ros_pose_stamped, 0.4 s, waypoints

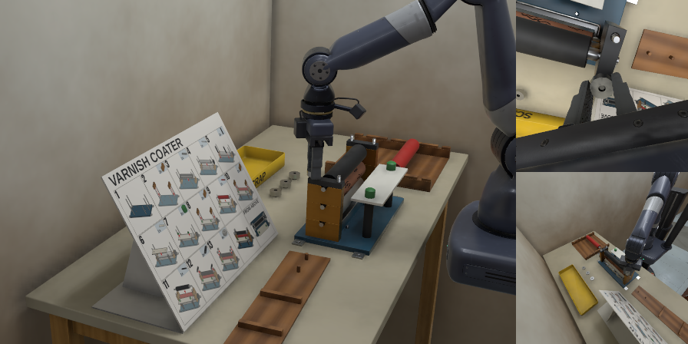R 461 148 160, 0 1 -100, -52 86 0, 27. Base. Camera 14 1480 705, 37 -85 -37, -92 -40 2
pose: {position: {x: 0.4614, y: 0.1476, z: 0.1598}, orientation: {x: -0.268, y: 0.963, z: 0.002, w: 0.002}}
gripper: {position: 0.0269}
base: {forward: 0.0000, left: 0.0000, turn_left: 0.000}

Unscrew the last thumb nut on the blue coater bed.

pose: {position: {x: 0.4612, y: 0.1478, z: 0.1601}, orientation: {x: -0.672, y: 0.741, z: -0.001, w: 0.002}}
gripper: {position: 0.0000}
base: {forward: -0.0001, left: 0.0002, turn_left: 0.000}
